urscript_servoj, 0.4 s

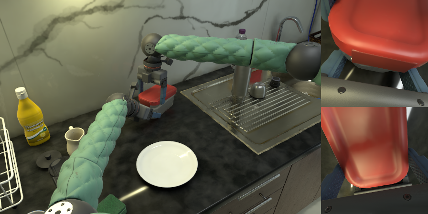R joints 87 1 -86 45 91 -87 110, 998 134 85, -5 12 -99, -92 -40 0, 97. L joints 75 40 -85 76 118 -41 -50, 992 148 20, 31 -73 -61, -92 -39 0, 76. Torso joints 626. Camera 205 543 670, 71 -40 -58, -51 -86 -3
servoj([1.5111, 0.0165, -1.5059, 0.7866, 1.5969, -1.5181, 1.9277]) # right
rq_move(30) # right
servoj([1.3173, 0.6943, -1.4897, 1.3271, 2.0520, -0.7118, -0.8746]) # left
rq_move(79) # left
set_torso([0.626])

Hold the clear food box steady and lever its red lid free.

servoj([1.5271, 0.0278, -1.4871, 0.7902, 1.6021, -1.5407, 1.9218]) # right
rq_move(53) # right
servoj([1.3190, 0.6940, -1.4916, 1.3277, 2.0471, -0.7126, -0.8718]) # left
rq_move(101) # left
